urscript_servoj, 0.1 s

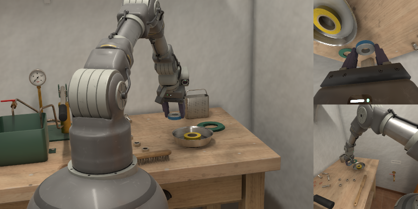R joints -17 58 1 76 -5 22 5, 683 204 91, 38 11 -92, -27 96 0, 51. Torso joints 239. Camera -741 -690 609, 79 54 -27, 56 -83 -4
servoj([-0.2942, 1.0147, 0.0221, 1.3331, -0.0801, 0.3857, 0.0930])
rq_move(117)
set_torso([0.239])

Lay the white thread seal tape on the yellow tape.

servoj([-0.2002, 0.9296, 0.0300, 1.5320, -0.0741, 0.2835, 0.0653])
rq_move(133)
